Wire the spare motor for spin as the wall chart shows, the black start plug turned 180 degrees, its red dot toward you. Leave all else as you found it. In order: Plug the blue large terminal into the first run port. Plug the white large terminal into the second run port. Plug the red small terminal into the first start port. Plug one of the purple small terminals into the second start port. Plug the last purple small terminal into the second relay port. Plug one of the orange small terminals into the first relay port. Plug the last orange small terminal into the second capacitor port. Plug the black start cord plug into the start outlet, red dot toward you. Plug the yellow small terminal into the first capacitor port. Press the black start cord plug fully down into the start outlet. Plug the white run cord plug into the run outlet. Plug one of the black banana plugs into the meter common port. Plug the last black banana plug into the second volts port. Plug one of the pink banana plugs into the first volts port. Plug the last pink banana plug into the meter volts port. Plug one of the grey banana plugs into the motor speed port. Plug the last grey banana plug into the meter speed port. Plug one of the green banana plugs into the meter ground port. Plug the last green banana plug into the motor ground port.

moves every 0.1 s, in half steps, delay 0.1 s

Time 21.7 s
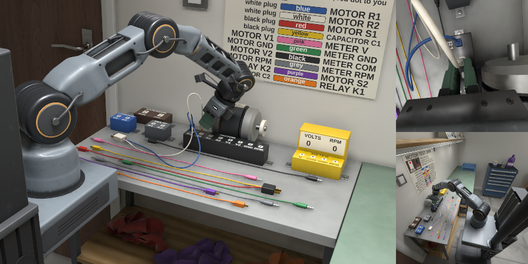C524 R510654601454586523543498590011e475571542

R499508502
R500506500
R501508498
hold
hold
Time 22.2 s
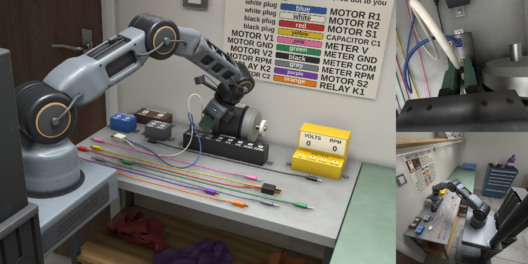C524 R510655601454585523542498591011e476572543

hold
R502504501496500491500
R502504499492500483500
R505504497490500478500
R509506496491500481500
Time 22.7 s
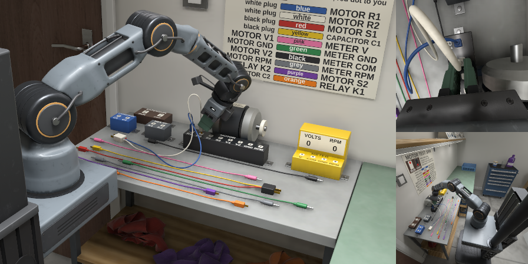C524 R510656601461590520542498591011e473569543

R507512496494500486500
R505518497
R502524499
R502528499
R502534499
